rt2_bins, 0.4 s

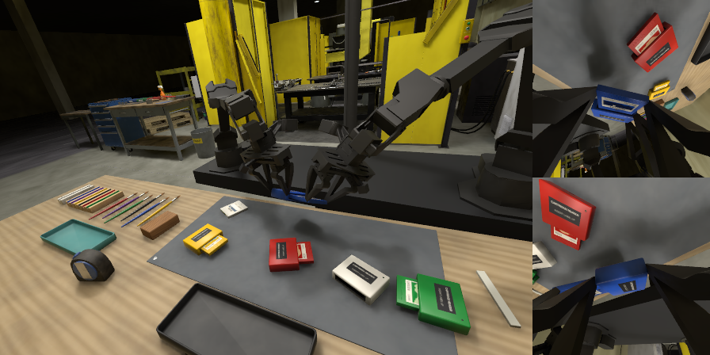R 401 -18 962, -13 25 -96, -36 -92 -19, 59. L 404 80 959, 14 -60 -79, 78 -42 46, 56. Camera 830 245 1232, -74 -51 -43, -51 85 -13

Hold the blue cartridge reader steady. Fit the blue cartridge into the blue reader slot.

0 127 129 128 129 128 128 64 122 117 126 127 130 128 78
